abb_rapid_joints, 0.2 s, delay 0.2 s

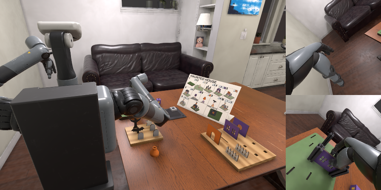R joints 18 46 -2 101 42 -70 11, 637 -392 125, 12 1 -99, 99 8 12, 9, tips 17 34 123, 25 60 125, 6 59 124, -14 43 57. L joints 69 64 -35 116 67 -98 58, 583 167 371, 0 0 -100, -100 0 0, 96, tips 17 13 122, 29 -106 123, 6 -107 125, -18 -107 121. Torso joints 588. Base. Camera -521 -87 673, 86 -29 -42, -31 -95 1
T_ROB_R: MoveAbsJ [17.8,46.0,-1.8,101.2,42.2,-69.6,10.9], vmax, fine, tool0;
T_ROB_R: g_MoveTo 9.3;
T_ROB_R: Set_thumb [17.0,34.0,123.4];
T_ROB_R: Set_index [24.7,60.5,124.9];
T_ROB_R: Set_middle [5.6,59.3,124.0];
T_ROB_R: Set_ring [-13.5,42.6,57.0];
T_ROB_L: MoveAbsJ [69.1,63.5,-35.2,115.6,67.4,-98.3,57.7], vmax, fine, tool0;
T_ROB_L: g_MoveTo 96.0;
T_ROB_L: Set_thumb [16.9,12.7,122.0];
T_ROB_L: Set_index [29.1,-106.0,123.5];
T_ROB_L: Set_middle [5.6,-106.9,124.6];
T_ROB_L: Set_ring [-18.0,-107.0,121.0];
Set_torso [587.6];
Set_base [0.0,0.0,0.0];

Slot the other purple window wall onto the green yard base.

T_ROB_R: MoveAbsJ [17.0,48.0,1.4,105.8,40.9,-74.8,16.1], vmax, fine, tool0;
T_ROB_R: g_MoveTo 26.5;
T_ROB_R: Set_thumb [17.0,25.9,123.2];
T_ROB_R: Set_index [25.5,68.2,124.6];
T_ROB_R: Set_middle [5.6,68.0,124.8];
T_ROB_R: Set_ring [-13.3,40.2,65.7];
T_ROB_L: MoveAbsJ [69.2,63.5,-35.1,115.7,67.5,-98.4,57.8], vmax, fine, tool0;
Set_base [0.1,0.0,0.0];
